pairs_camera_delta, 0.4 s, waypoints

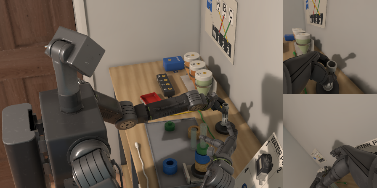R 237 119 1404, -39 -48 79, 90 -37 23, 81, tips 13 -10 103, 18 89 104, 3 90 105, -11 90 102, -24 88 86. L 370 71 1923, 77 59 25, -14 53 -83, 19, tips 12 -24 104, 20 -54 105, 5 -57 105, -9 -36 47, -18 -35 43. Camera 2014, -5 -85 -52

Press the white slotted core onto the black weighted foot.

R: position x=+1 y=+0 z=+1 | L: position x=+1 y=-1 z=+0 rotation rx=-0.1 ry=-0.1 rz=+0.2 grip=-16 thumb thumb_x=+0 thumb_y=-13 thumb_z=-4 index index_x=-1 index_y=+4 index_z=-1 middle middle_x=+0 middle_y=+7 middle_z=-2 ring ring_x=+0 ring_y=+1 ring_z=+0 little little_x=+0 little_y=+0 little_z=+0
